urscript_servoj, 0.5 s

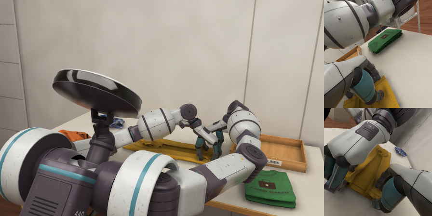R joints 118 25 -62 48 102 -89 -71, 948 -159 822, 0 0 -100, -6 100 0, 34, tips 22 30 153, 30 84 154, 6 84 154. L joints 109 11 -58 75 82 -79 -31, 820 -168 822, 0 0 -100, -5 100 0, 34, tips 21 -31 153, 30 -85 155, 6 -85 154. Torso joints 233. Base. Camera -482 -473 1487, 88 37 -30, 40 -92 3
servoj([2.0605, 0.4306, -1.0806, 0.8375, 1.7855, -1.5613, -1.2465]) # right
rq_move(183) # right
set_thumb([0.022, 0.030, 0.153]) # right
set_index([0.030, 0.084, 0.154]) # right
set_middle([0.006, 0.084, 0.154]) # right
servoj([1.9094, 0.1853, -1.0119, 1.3149, 1.4367, -1.3796, -0.5390]) # left
rq_move(182) # left
set_thumb([0.021, -0.031, 0.153]) # left
set_index([0.030, -0.085, 0.155]) # left
set_middle([0.006, -0.085, 0.154]) # left
set_torso([0.233])
set_base([0.000, 0.000, 0.0000])

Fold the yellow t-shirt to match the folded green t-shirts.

servoj([2.0585, 0.4265, -1.0830, 0.8375, 1.7811, -1.5602, -1.2438]) # right
rq_move(201) # right
set_thumb([0.022, 0.034, 0.153]) # right
set_index([0.030, 0.080, 0.155]) # right
set_middle([0.006, 0.080, 0.154]) # right
servoj([1.9059, 0.1876, -1.0119, 1.3129, 1.4373, -1.3794, -0.5429]) # left
rq_move(208) # left
set_thumb([0.022, -0.037, 0.154]) # left
set_index([0.030, -0.080, 0.155]) # left
set_middle([0.006, -0.080, 0.155]) # left
set_base([0.000, 0.000, -0.0002])
